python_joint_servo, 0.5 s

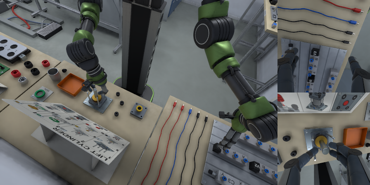R joints -24 7 86 25 -80 117, 472 -19 118, -2 -20 -98, -6 -98 20, 27, tips 0 -23 145, 12 21 146, -12 22 146. L joints 41 32 51 -27 -113 -45, 442 594 140, 0 0 -100, -100 0 0, 126, tips 0 75 145, 12 -74 147, -12 -74 147. Torso joints 845. Base. Camera 807 267 726, -56 -12 -82, -35 93 10
right.servo_j([-0.426, 0.124, 1.506, 0.439, -1.401, 2.041])
right.gripper.move(0.027)
right.move_thumb(0.000, -0.023, 0.145)
right.move_index(0.012, 0.021, 0.146)
right.move_middle(-0.012, 0.022, 0.146)
left.servo_j([0.713, 0.566, 0.891, -0.474, -1.979, -0.786])
left.gripper.move(0.126)
left.move_thumb(0.000, 0.075, 0.145)
left.move_index(0.012, -0.074, 0.147)
left.move_middle(-0.012, -0.074, 0.147)
torso.move(0.845)
base.move(0.000, 0.000, 0.000)

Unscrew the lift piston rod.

right.servo_j([-0.462, 0.090, 1.546, 0.088, -1.137, 2.954])
right.move_middle(-0.012, 0.021, 0.146)
left.servo_j([0.712, 0.568, 0.887, -0.474, -1.977, -0.784])
